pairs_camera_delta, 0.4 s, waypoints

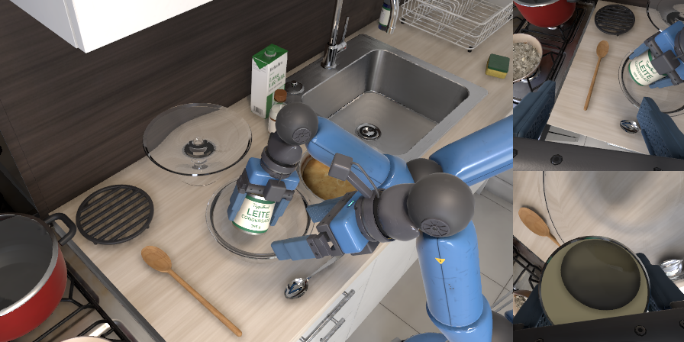R -7 87 950, -35 76 54, 92 16 37, 78. L 66 90 717, -68 23 70, 56 -45 70, 94. Camera 896, 3 -70 -71

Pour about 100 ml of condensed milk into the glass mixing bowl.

R: position x=+0 y=-1 z=-1 rotation rx=-2.9 ry=-1.1 rz=+0.8 grip=-14 | L: position x=+0 y=+0 z=+0
